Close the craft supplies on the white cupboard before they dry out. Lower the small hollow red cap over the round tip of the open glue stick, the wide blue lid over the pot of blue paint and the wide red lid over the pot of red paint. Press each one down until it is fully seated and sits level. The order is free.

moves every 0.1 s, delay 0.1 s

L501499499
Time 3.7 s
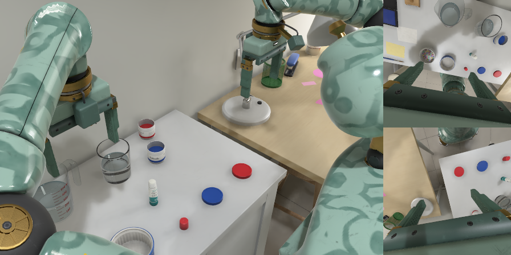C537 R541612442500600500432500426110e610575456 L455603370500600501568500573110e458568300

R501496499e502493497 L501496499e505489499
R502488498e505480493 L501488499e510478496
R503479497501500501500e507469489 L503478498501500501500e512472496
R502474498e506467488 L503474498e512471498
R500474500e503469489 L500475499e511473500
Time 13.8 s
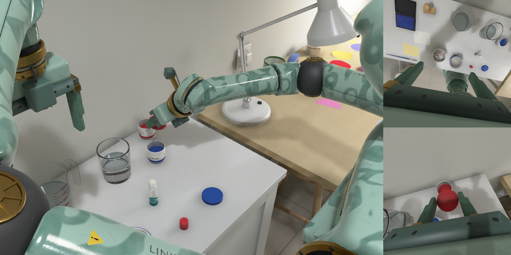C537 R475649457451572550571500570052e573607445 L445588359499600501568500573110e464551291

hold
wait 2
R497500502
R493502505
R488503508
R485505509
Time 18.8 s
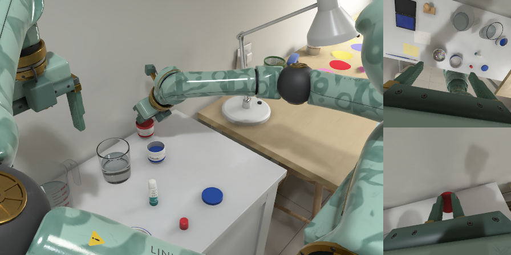C537 R465654465455577545571500571020e561606436 L445588359499600501568500573110e464551291

R501512500
R501513500
hold
hold
R500507500
R501501499498500498500
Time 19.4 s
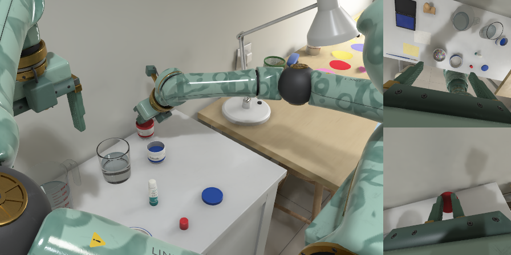C537 R465654465455577545571500571020e561606436 L445588358499600501568500573110e464551291

R504491496
R508482490499499498540
R517481477499496498540
R526488465498493497540e524495520
R532496459497490495517e526496519
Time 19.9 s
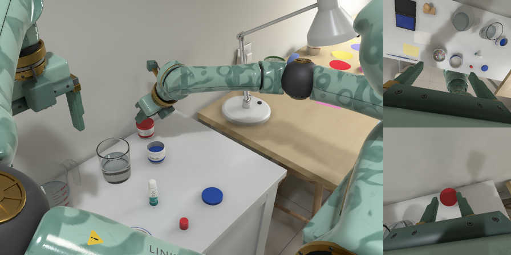C537 R470648458455579542568500573068e568604443 L445588359499600501568500573110e464551291

R534499457497488494500
R534500455496487494500
R535502454496486493500
R535502454496486493500
R535502454496486493500
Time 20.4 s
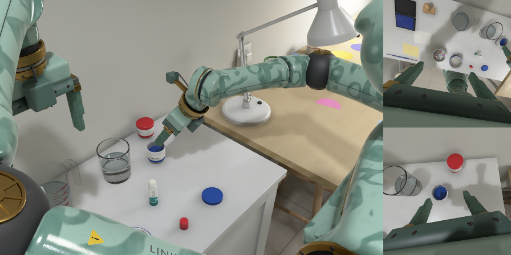C537 R488647434456586526548498587076e580603449 L445588359500600501568500573110e464551291

R535503454496486493500
R534504454496487493500
R533510457497489494500
R530516461497491496500
R522521471498495497500
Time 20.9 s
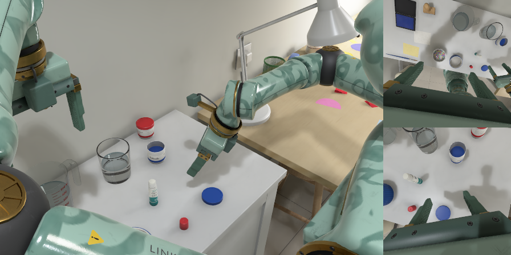C537 R507650410460591512527499596076e584604451 L445588359500600501568500573110e464551291

R515523482499498498500
R507518491
R503511496
R501505499
R501502499
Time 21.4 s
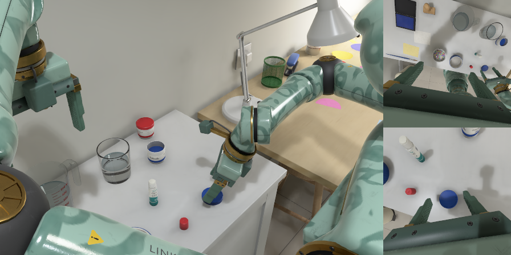C537 R512659403462592509524500597076e584609450 L445588359499600501568500573110e464551291

R501501500
hold
hold
hold
R500503500
R501508500
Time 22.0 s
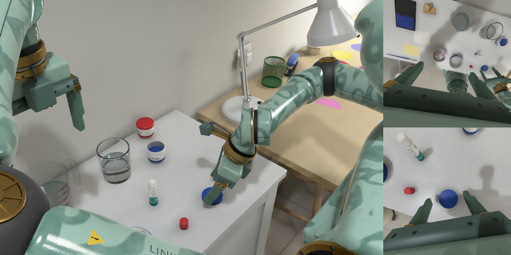C537 R512660403462592509524500597076e584609450 L445588359499600501568500573110e464551291

R501510500
R501511500
R501508500
R501505500
hold
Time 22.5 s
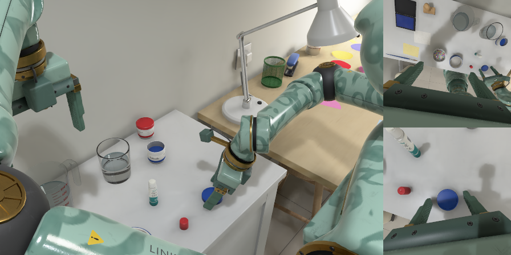C537 R512665403462592509524500597076e585613449 L445588359499600501568500573110e464551291

hold
R500499499500499500460
R500499499500499500460
R500500500500500500460
R501500500500500500490
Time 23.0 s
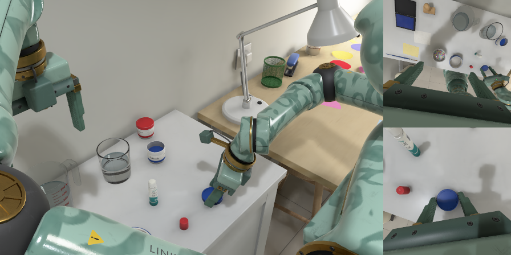C537 R512666403462592509523500597052e585613449 L445588359499600501568500573110e464551291

R501500499500500500490
R500500499500500500490
hold
hold
R501500500
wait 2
R500495500
R500490501
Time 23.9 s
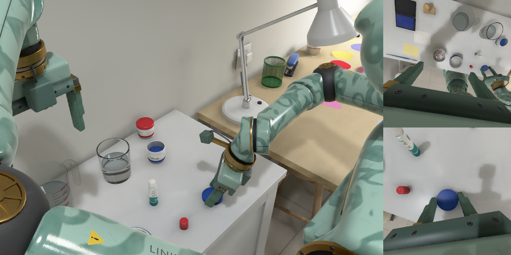C537 R512665403462592509523500597052e585612449 L445588359499600501568500573110e464551291

R496482505
R491476510501501501500
R483476520501504503500
R476479530502506506500
R471484536503507508500
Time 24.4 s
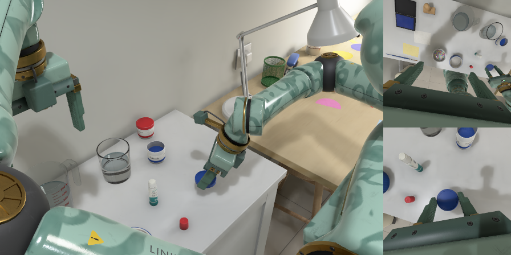C537 R505654412459590512528500596052e584606451 L445588359499600501568500573110e464551291

R470488537503507508500
R472492535503507508500
R474495531503506507500
R479496525502504505500
R484496519501503503500
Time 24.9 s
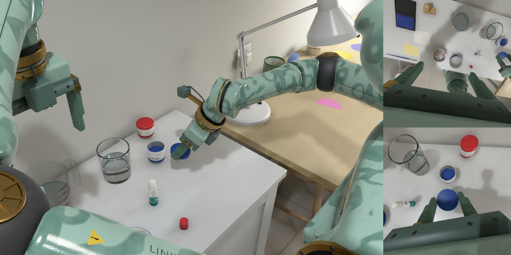C537 R490650430450584521539500592052e583606450 L445588359499600501568500573110e464551291

R490498512
R495498507
R498499503
R499499501500500501500
hold
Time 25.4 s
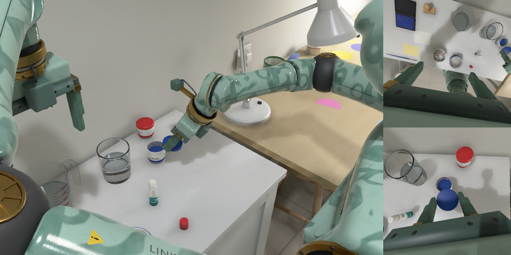C537 R487649434449583522540500592052e582606450 L445588359499600501568500573110e464551291

hold
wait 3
R496501501
R491502502
R486503503
R482504504
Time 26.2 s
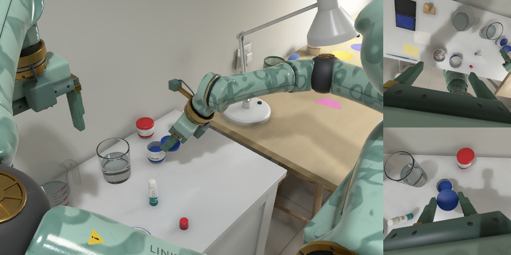C537 R483650435449583522540500592052e579607448 L445588359499600501568500573110e464551291

R484505504
R488505504
R492504503
R496502502
R498502500
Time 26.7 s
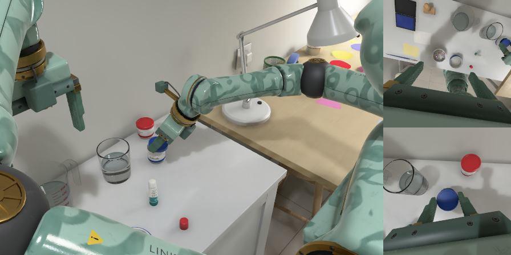C537 R477653437449583522540500592052e575608445 L445588359499600501568500573110e464551291

R499503499
R500502500
R499500501
R498499501
R498499501
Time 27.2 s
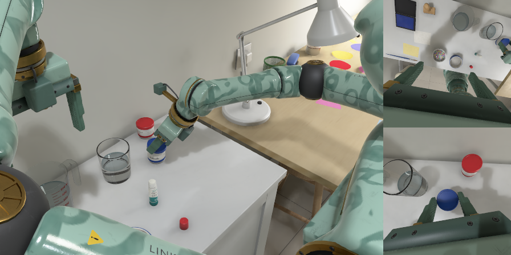C537 R476654437449583522540500592052e574609445 L445588359499600501568500573110e464551291

R498500501
R498500500
R499500500500500498500
R499500500499500496500
R499501500498500495500
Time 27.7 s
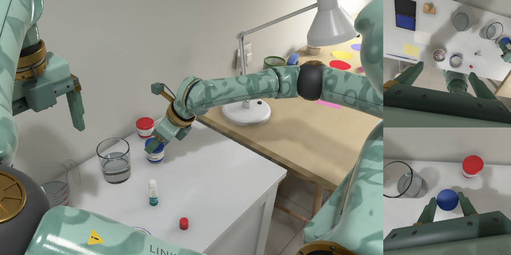C537 R475654438451584522540500592052e572608444 L445588359499600501568500573110e464551291

R500501500498500495500
R500500501498500496500
R499500500499500498514
R499500500
R499500500
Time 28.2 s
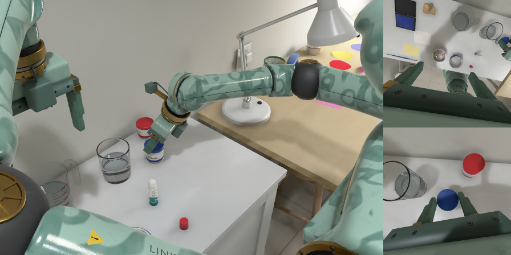C537 R474655438456588519540500592066e569607442 L445588359499600501568500573110e464551291

hold
R499499500
hold
R500499500
hold
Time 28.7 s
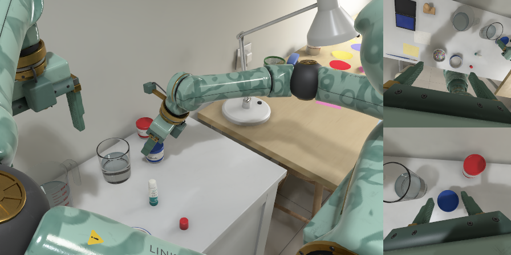C537 R473655438456588519540500592066e569607442 L445588359499600501568500573110e464551291

hold
R501497500
R501494500
R499494500
R499495501
hold
R500499500
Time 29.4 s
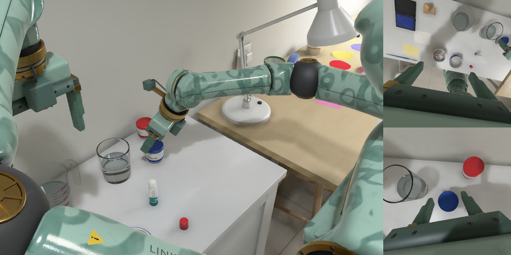C537 R473653439456588519540500592066e569606442 L445588359499600501568500573110e464551291

R500500499500500500460
R500500499500500500460
R500499500500500500469
hold
hold
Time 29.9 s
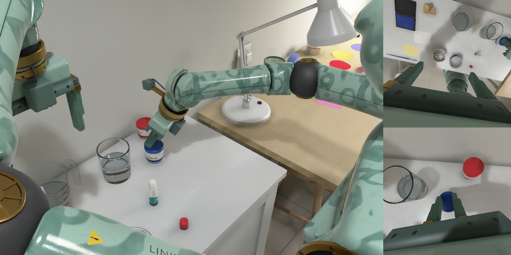C537 R473653439456588519540500592020e568606442 L445588359499600501568500573110e464551291

R501502499
R501505499
R501507500
R501507500
R501510500
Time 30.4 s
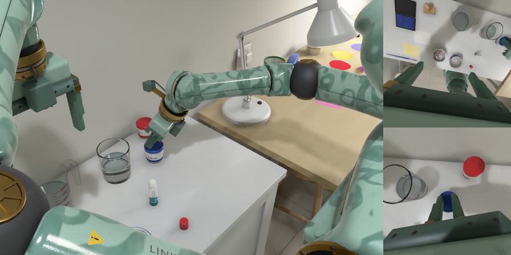C537 R473654439456588519540500592020e569607442 L445588359499600501568500573110e464551291

R501512500
R501513500
R500513500
hold
hold
R500508500
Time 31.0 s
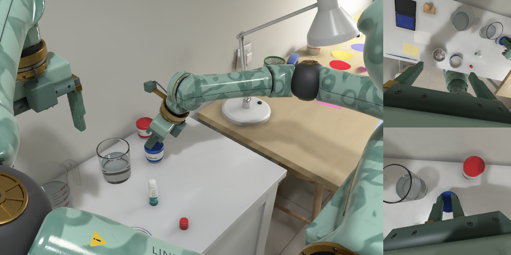C537 R473654439455587520540500592020e569607442 L445588359499600501568500573110e464551291

R501500499
R502487496499499498500
R504473489499497498524
R510471474500495497500
R516478460499493496500
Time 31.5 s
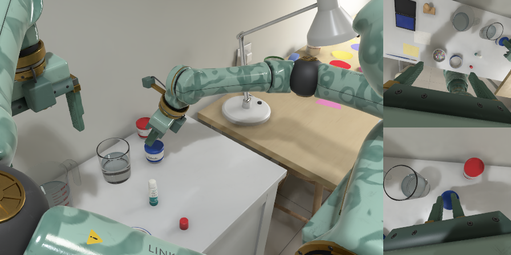C537 R474647435457589517537500593042e568602443 L445588359499600501568500573110e464551291

R519488453499491495500
R520495450499490494500
R521499448498489494500
R522501447498488493500
R521503447498489493500
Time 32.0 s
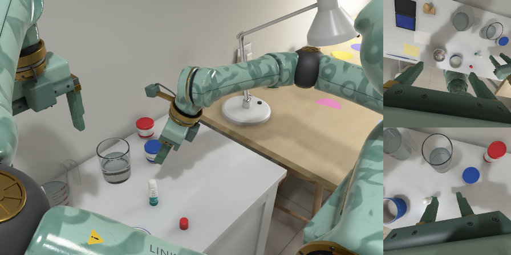C537 R485643408463593508519499598044e566598442 L445588359499600501568500573110e464551291

R520507449498490494500
R519514454499491495500
R517521460499493496500
R512525472499495497500
R507525484
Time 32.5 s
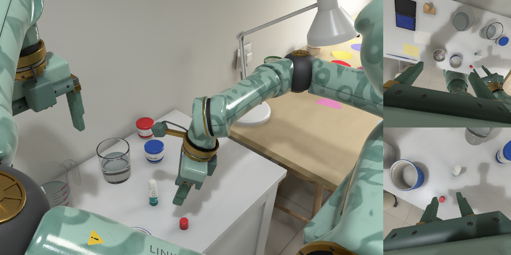C537 R495650384471596502503499600044e560601436 L445588359499600501568500573110e464551291

R503518493
R502511498
R501505499
R500502500
hold
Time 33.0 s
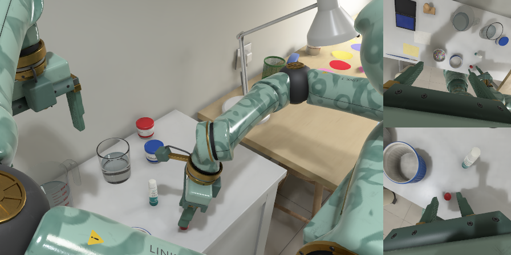C537 R496658381472596501502500600044e560605435 L445588359499600501568500573110e464551291

R501500500
hold
hold
hold
R501505500
R503510500
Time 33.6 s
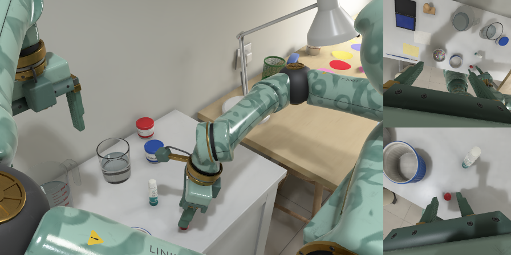C537 R496659381472596501502500600044e560606435 L445588359499600501568500573110e464551291

R503513500
R501514500
R500511499
R500507499
hold
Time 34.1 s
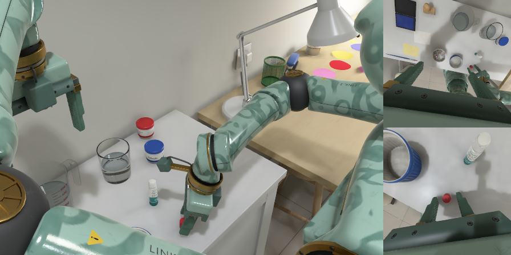C537 R497665381472596501502500600044e561610434 L445588359499600501568500573110e464551291

hold
hold
R501499500500500500460
R501499500500500500460
R500500500500500500460
R500500500500500500490
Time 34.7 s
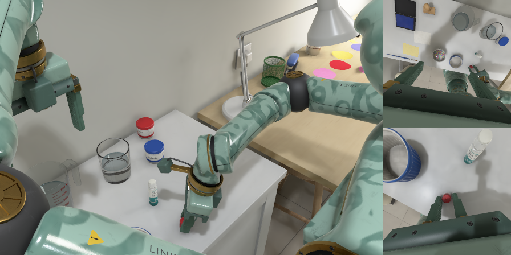C537 R497665381472596501502500600020e561610434 L445588359499600501568500573110e464551291

R500500499500500500490
R500500499500500500490
R501501500
R501501500
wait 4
R500496500
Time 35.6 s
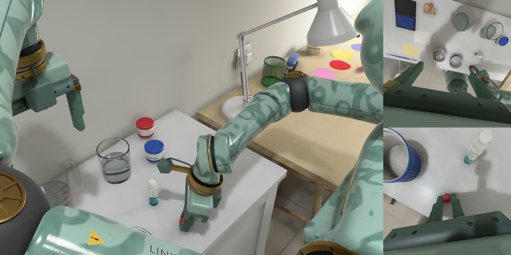C537 R497665381472596501502500600020e561610434 L445588359499600501568500573110e464551291

R500490500
R498480502500501503500
R496473506500502506500
R492471511501504510500
R488474515501505513500
